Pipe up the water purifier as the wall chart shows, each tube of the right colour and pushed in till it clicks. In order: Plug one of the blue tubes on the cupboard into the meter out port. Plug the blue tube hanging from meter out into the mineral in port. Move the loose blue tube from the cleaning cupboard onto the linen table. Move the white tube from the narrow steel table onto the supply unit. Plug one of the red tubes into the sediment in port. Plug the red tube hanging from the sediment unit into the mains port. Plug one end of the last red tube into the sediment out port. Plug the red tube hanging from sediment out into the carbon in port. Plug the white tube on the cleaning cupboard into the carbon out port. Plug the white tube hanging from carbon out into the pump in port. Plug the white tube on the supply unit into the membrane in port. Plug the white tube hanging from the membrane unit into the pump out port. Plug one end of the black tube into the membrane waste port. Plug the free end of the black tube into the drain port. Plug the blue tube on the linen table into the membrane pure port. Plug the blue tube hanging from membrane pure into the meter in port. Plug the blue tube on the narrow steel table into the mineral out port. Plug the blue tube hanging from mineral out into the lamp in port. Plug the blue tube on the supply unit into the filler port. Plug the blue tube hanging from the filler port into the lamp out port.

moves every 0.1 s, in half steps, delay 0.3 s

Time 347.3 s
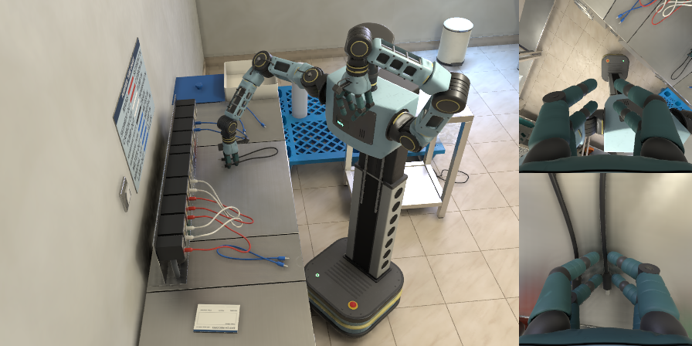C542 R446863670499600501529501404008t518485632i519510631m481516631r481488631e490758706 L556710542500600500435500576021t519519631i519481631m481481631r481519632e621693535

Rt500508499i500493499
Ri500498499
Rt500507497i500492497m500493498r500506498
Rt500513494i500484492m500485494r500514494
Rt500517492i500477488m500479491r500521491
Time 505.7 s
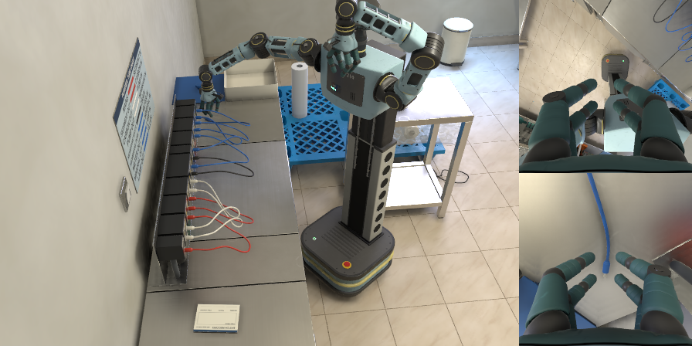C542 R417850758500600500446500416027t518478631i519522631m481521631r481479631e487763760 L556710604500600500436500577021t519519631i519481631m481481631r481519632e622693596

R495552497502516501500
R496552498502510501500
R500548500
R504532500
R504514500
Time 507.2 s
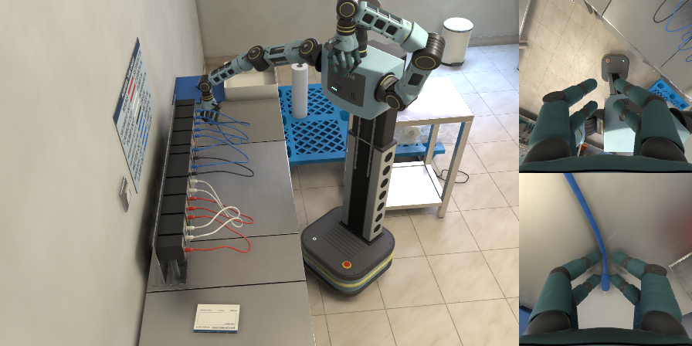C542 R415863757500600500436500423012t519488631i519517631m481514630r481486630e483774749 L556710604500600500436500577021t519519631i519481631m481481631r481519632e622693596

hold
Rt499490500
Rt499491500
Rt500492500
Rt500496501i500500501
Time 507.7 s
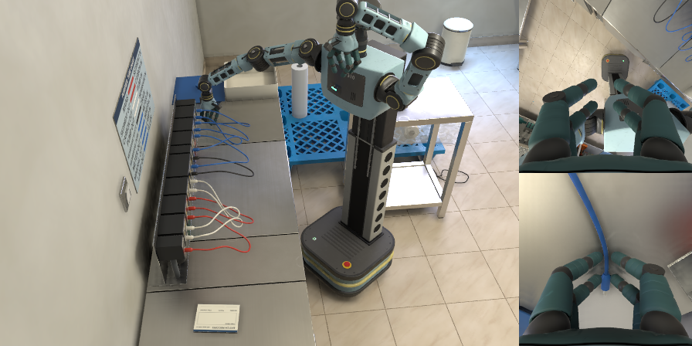C542 R415863757500600499436499423012t519487631i519515631m481514631r481487630e483774749 L556710604500600500436500577021t519519631i519481631m481481631r481519632e622693596

Rt501502501
Rt501509501
Rt500505500i500494500m500501501r500498501
Rt500507499m500501500
Rt500507499i500493499
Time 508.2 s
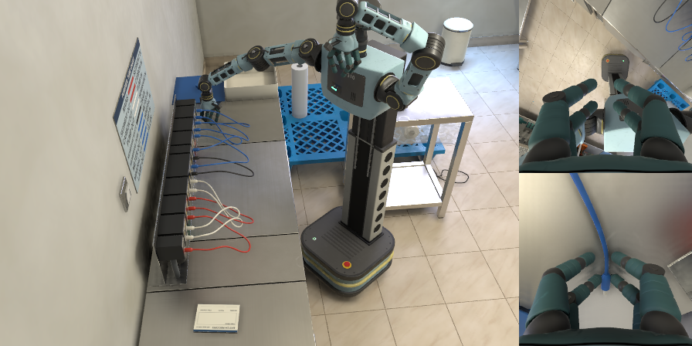C542 R415863757500600499436499423021t518479631i519516631m481514631r481487630e483774749 L556710604500600500436500577021t519519631i519481631m481481631r481519632e622693596

Ri500493499
Rt500505500
Rt500504500i500494500
Rt500505500
Rt500505500i500494500
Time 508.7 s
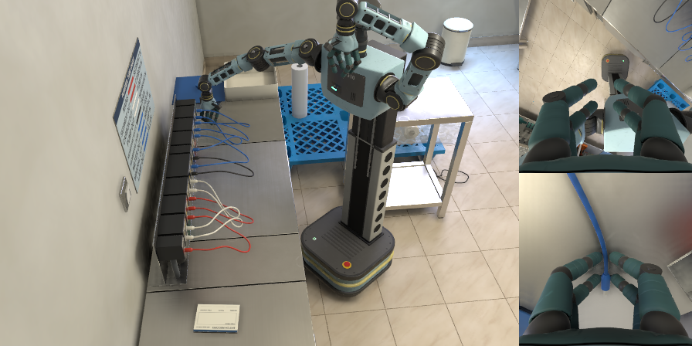C542 R415863757500600499436499423006t519489631i519512631m481515631r481486631e483774749 L556710604500600500436500577021t519519631i519481631m481481631r481519632e622693596

Rt500506500i500493499
Rt500504498i500494498m500497499r500504499
Rt500509496i500486494m500489496r500512496
Rt500513493i500478490m500482493r500519492
Rt500515492i500476488m500480491r500520490
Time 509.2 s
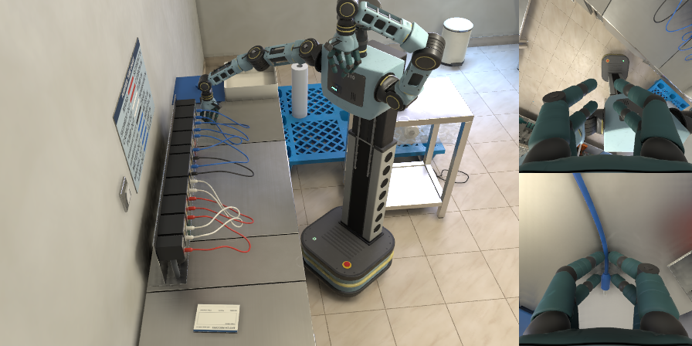C542 R415863757500600499436499423003t519492632i519511632m481516631r481485631e483774749 L556710604500600500436500577021t519519631i519481631m481481631r481519632e622693596

Rm500481492r500519491
hold
hold
R517476502
R537444504
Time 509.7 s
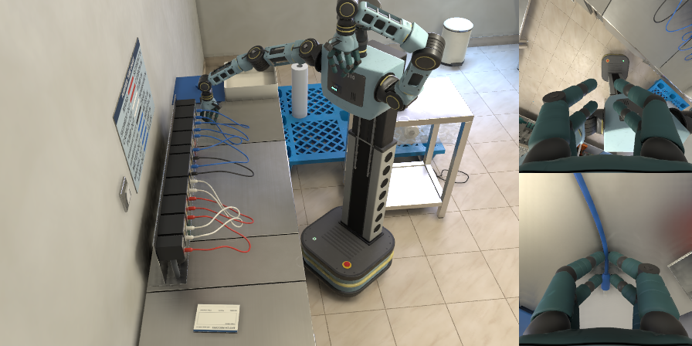C542 R415863757500600499436499423003t519492632i519511632m481513630r481488631e483774749 L556710604500600500436500577021t519519631i519481631m481481631r481519632e622693596

R559404505500494500500
R576380503500488500500
R584368501500482500500
R583366498500478500500
R581370494498476499500
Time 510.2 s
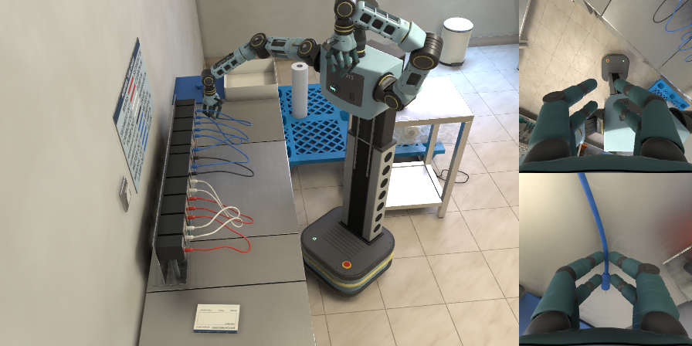C542 R420853758499600500438500422003t519492632i519511632m481513630r481488631e487764761 L555710604501600500436500577021t519519631i519481631m481481631r481519632e622693596

R581378485499474497500e580436546
R586404456499474497500
R590430424499472497500
R591454397501474498500
R585466383501474498500
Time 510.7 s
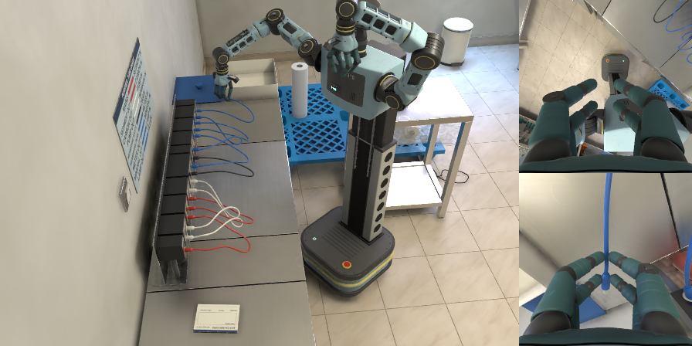C542 R438825756498600501453500412003t519492632i519511632m481513630r481488631e506744777 L556710604500600500436500577021t519519631i519481631m481481631r481519632e622693596

R572478370501474498500
R553486363498472499500
R531492357498474499500
R512496354498474499500
R501500354498474499500
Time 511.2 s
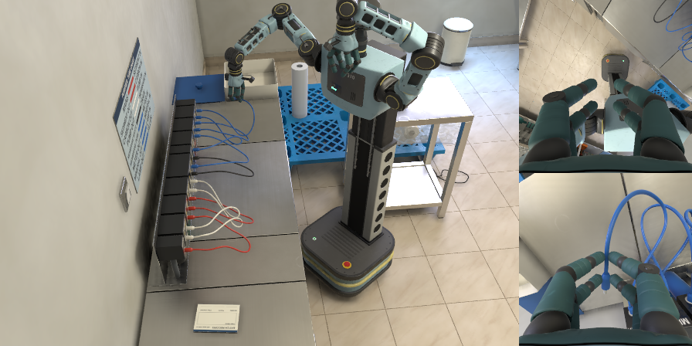C542 R455816731497600502471501404003t519492632i519511632m481513630r481488631e512739779 L556710604500600500436500577021t519519631i519481631m481481631r481519632e622693596

R493502352499474502500
R476504357499476502500
R460508361499476502500e418580384
R445514369499474502500
R431524377498474504500
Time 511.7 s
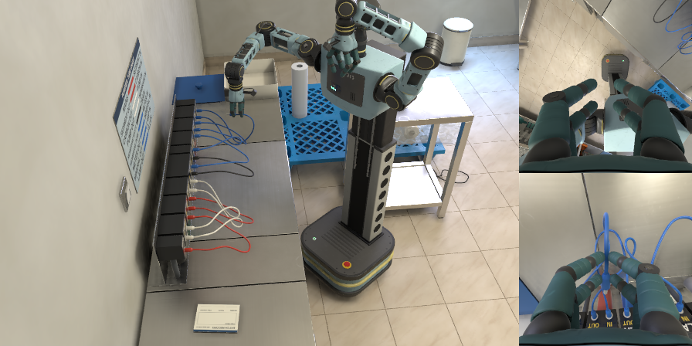C542 R455816698498600501491501400003t519492632i519511632m481513631r481488630e493753768 L555710604500600500436500577021t519519631i519481631m481481631r481519632e621693596

R415540401498482504500
R403552428498490504500
R402548457
R414536482500498504500
R443520496
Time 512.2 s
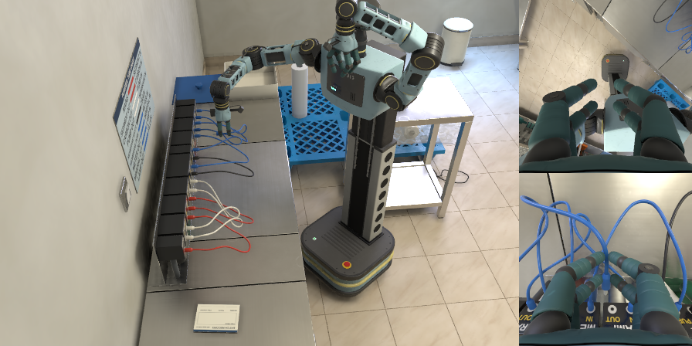C542 R439822672498600501508501400003t519492632i519511632m481514631r481489630e477769741 L556710604500600500436500577021t519519631i519481631m481481631r481519632e622693596

hold
hold
hold
hold
hold
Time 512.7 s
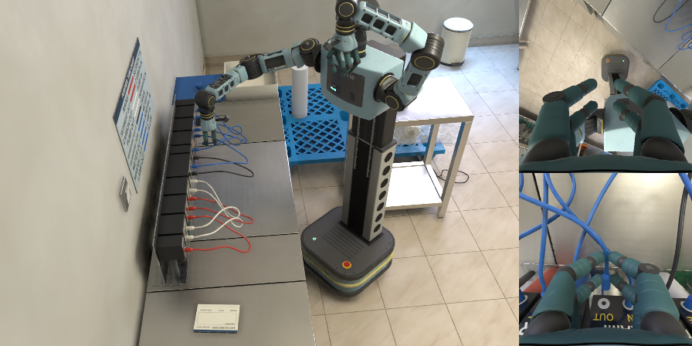C542 R425828668498600501510501400003t519492631i519511632m481514631r481489630e475772727 L556710604500600500436500577021t519519631i519481631m481481631r481519632e622693596

hold
hold
hold
hold
R494496499498502499500
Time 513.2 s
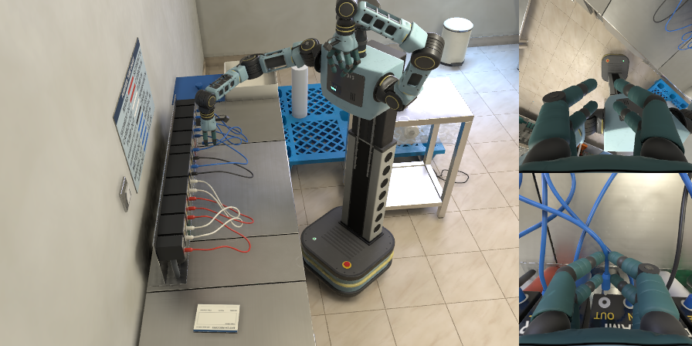C542 R425828668497600501510501400003t519492631i519511632m481514631r481489630e475772727 L556710604500600500436500577021t519519631i519481631m481481631r481519632e622693596

R485496498497502496500t500521488i500468481m500472484r500527485
R479496497498502495500t500526484i500462474m500466478r500533478
R479496500499502493500m500465478r500533478
R482496499i500462473m500465477
R484496500
R485496498
R484498500
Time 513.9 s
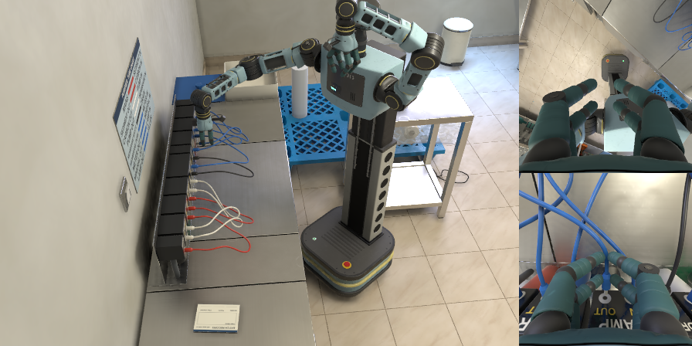C542 R422828668500600500509500400002t519492631i519511632m481513631r481490630e474771723 L556710604500600500436500577021t519519631i519481631m481481631r481519632e622693596

R482498499
R479498497
R476500498
R476500498
R480500498
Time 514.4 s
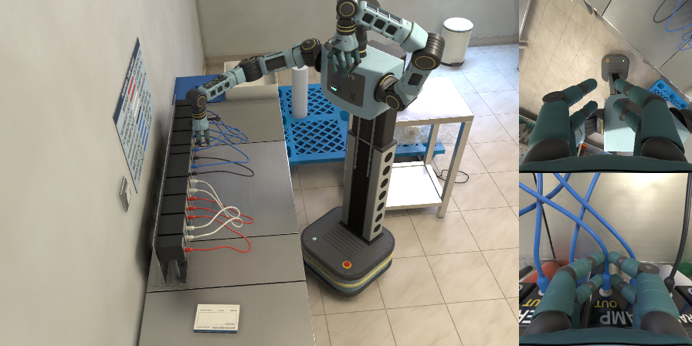C542 R418828668502600499509499400002t519492631i519511632m481513631r481490630e474771719 L556710604500600500436500577021t519519631i519481631m481481631r481519632e622693596

hold
R493502501
R500502500
hold
R500502500
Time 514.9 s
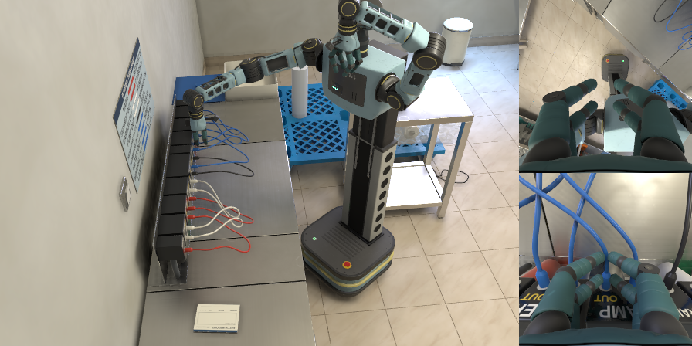C542 R416827667502600500509500400002t519492631i519511632m481513631r481490630e474770714 L557710604500600500436500577021t519519631i519481631m481481631r481519632e622693596

hold
hold
hold
Ri500462474m500466478
Rt500518490i500472483m500475486r500524486
